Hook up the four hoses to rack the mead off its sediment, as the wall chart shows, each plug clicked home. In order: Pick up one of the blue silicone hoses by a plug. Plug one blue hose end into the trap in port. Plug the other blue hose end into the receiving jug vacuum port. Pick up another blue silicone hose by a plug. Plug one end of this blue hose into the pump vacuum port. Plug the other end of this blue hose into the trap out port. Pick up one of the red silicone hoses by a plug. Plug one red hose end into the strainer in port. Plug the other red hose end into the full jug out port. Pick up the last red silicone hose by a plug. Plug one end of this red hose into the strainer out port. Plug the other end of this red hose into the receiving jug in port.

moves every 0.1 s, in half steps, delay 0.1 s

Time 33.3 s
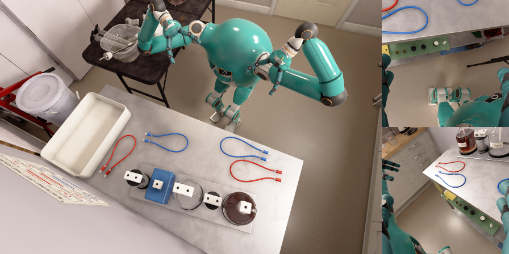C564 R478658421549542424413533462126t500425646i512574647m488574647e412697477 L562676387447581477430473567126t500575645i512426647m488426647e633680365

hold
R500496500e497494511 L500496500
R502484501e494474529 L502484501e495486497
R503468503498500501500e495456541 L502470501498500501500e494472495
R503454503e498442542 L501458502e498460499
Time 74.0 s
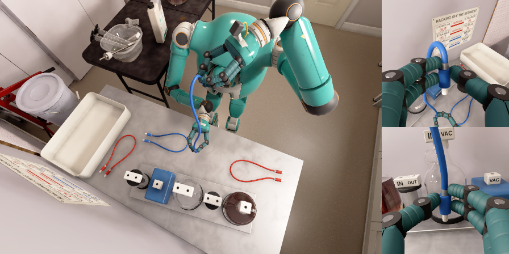C564 R486710321477499403403506523008t500486645i512511646m488512647e447734426 L497597333416538460457500590008t500512645i512488647m488486647e587633331

hold
hold
R486482493e511506503 L494518487498496501500
R472460487502502501500e509502495 L487538475496492501500
R462446483502504501500e491488475 L480552464497488503500
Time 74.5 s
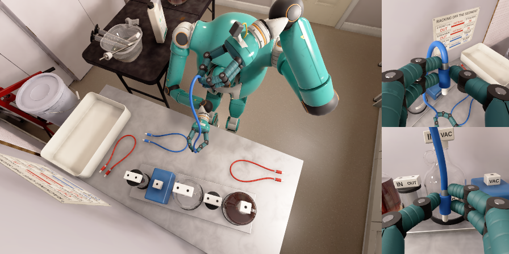C564 R485709321477499403403506523008t500486645i512511646m488512647e448735426 L497599332417537459456500590008t500512645i512488647m488486647e587634331

R455432479503506503500e477474461 L477558459495484503500
R448426475503508505500e475466453 L473570453494478502500
R443418474503508505500e474458449 L473572451493472504500
R441418474505508505500e471454448 L470576448491470505500
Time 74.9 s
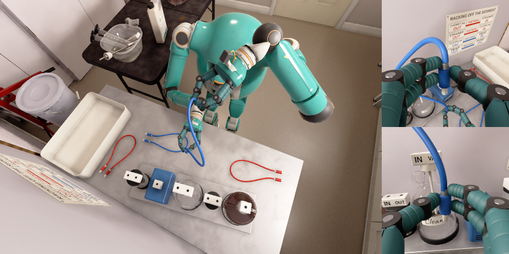C564 R475694316472500404404503528008t500486645i512511646m488512647e445730419 L492612323422534448445503584008t500512645i512488647m488486647e587642329

R439420473505508505500e472450450 L470576448491468505500
R432432469505510505500e468450459 L472576450491468505500
R422446465503510503500e464452472 L473572451489468505500
R414468463503506503500 L471572452489468507500
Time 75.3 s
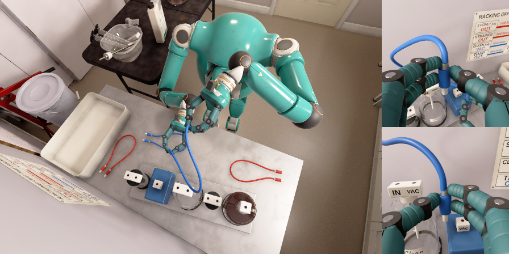C564 R461678309466503406406497534008t500486645i512511646m488512647e438719408 L486629311436528428427506568008t500512645i512488647m488486647e583651327

R407486463502504501500 L471572452489468507500
R403502462 L470574450487468506500e444568507
R405508461 L470574448487468506500e434592516
R407518461 L469578446489470507500e432602524
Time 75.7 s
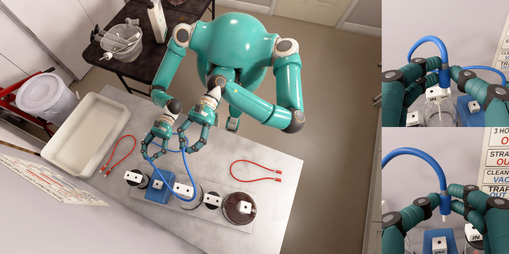C564 R441674301463504407407496537008t500486645i512511646m488512647e430712408 L480645299454519413412508548008t500512645i512488647m488486647e572662328

R412530464 L471576446489470507500e435600534
R432552471 L473574447489474505500e441590541
R454570477 L474568449489478505500e451570542
R477578485501500502500 L479560452491484505500e462548535
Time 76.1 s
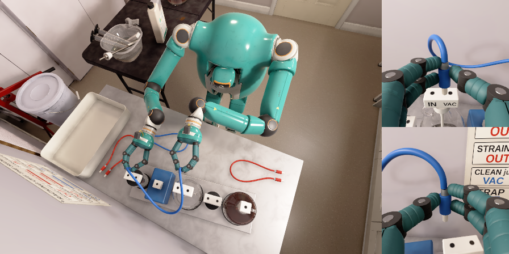C564 R422681292463504407407496537008t500486645i512511646m488512647e425711411 L473662287474510404404507527008t500512645i512488647m488486647e558684335

R492572492 L486548454494488502500e472534528
R498560494 L492534461e480526520
R499544496 L494524469e492516510
R501524498 L497514482
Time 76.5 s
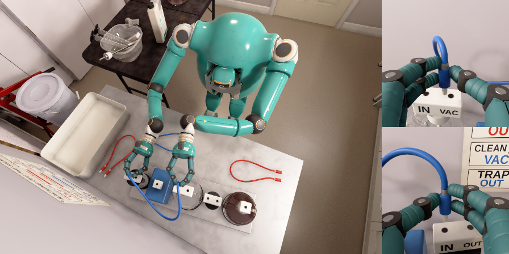C564 R418696290463504407407495537008t500486645i512511646m488512647e428716414 L470673277483506402402506517008t500512645i512488647m488486647e551692342

hold
R500500500
hold
hold
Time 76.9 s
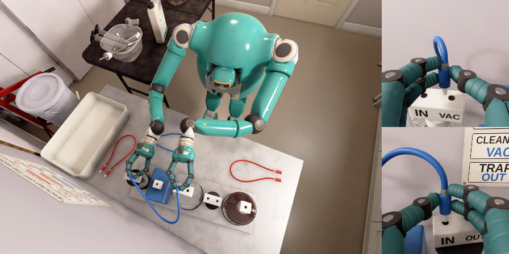C564 R419699289463504407407495537008t500486645i512511646m488512647e429718415 L469675275483505402402506518008t500512645i512488647m488486647e551693342

hold
hold
hold
R506494513
